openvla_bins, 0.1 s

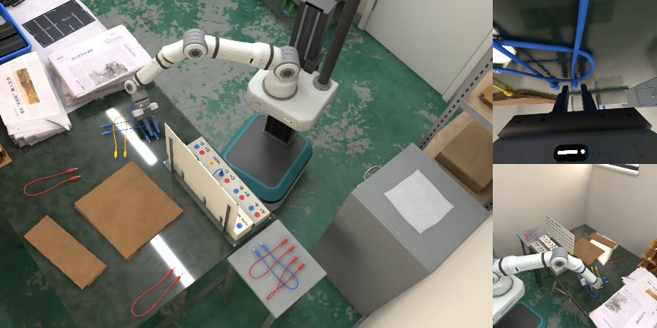R -417 -147 2184, 34 90 27, 84 -42 34, 23. Base. Camera 1888, 10 -49 -87

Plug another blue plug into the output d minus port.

128 128 129 128 128 128 53 128 128 128
